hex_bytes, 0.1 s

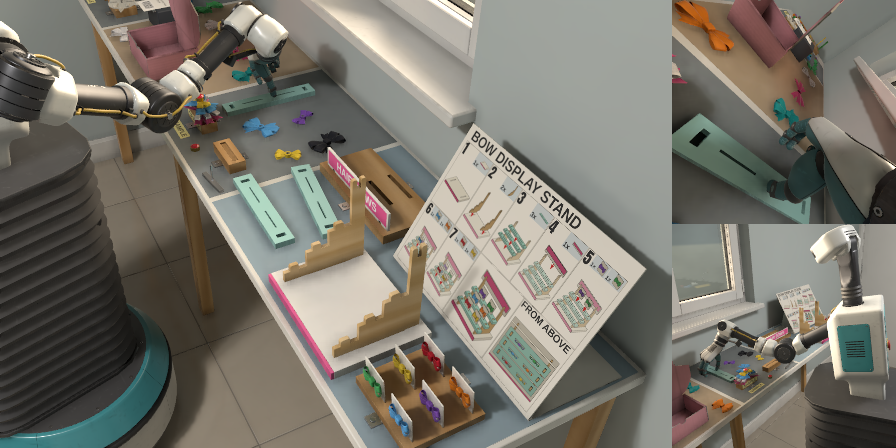R -173 945 1674, 19 97 13, -44 -3 90, 55, tips 15 12 125, 24 82 125, 6 82 125, -10 40 66, -21 39 59. Base. Camera 1735, 0 64 77, 100 0 0

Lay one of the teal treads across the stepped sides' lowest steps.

82079C7E57F28007F16EB800800800800800800800800800800800800800800800800800800
